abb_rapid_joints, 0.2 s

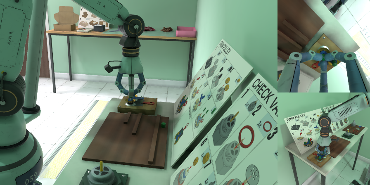R joints -34 -2 112 -9 58 -72, 336 205 55, 1 1 -100, -34 94 1, 8, tips 0 -13 132, 10 5 132, -11 6 132. Torso joints 72. Base. Camera 598 -665 397, -24 91 -34, 96 27 3
MoveAbsJ [-34.0,-1.8,112.3,-8.5,58.1,-72.3], vmax, fine, tool0;
g_MoveTo 8.2;
Set_thumb [0.0,-12.5,131.8];
Set_index [9.6,5.3,131.6];
Set_middle [-11.0,6.4,131.7];
Set_torso [72.1];
Set_base [0.0,0.0,0.0];

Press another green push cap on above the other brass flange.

MoveAbsJ [-33.9,-1.4,112.9,-8.6,57.0,-72.3], vmax, fine, tool0;
g_MoveTo 0.0;
Set_thumb [0.0,-0.5,122.8];
Set_index [-4.4,-3.7,120.5];
Set_middle [4.0,-3.1,118.2];
Set_base [-0.1,-0.1,0.0];
